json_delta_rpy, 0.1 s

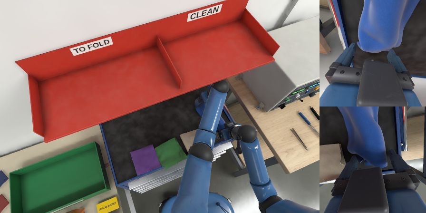R 509 -73 25, 38 12 -91, 32 -95 1, 94. L 691 -9 35, 23 8 -97, -32 95 0, 94. Base. Camera 193 252 991, 44 0 -90, -5 -100 -2

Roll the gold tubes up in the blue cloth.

{"right": {"position": {"x": 0.2, "y": 0.0, "z": -1.1}, "rotation": {"roll": 0.1, "pitch": 0.5, "yaw": 0.0}}, "left": {"position": {"x": -0.4, "y": 0.2, "z": -2.0}, "rotation": {"roll": -0.2, "pitch": 0.2, "yaw": 0.0}}}
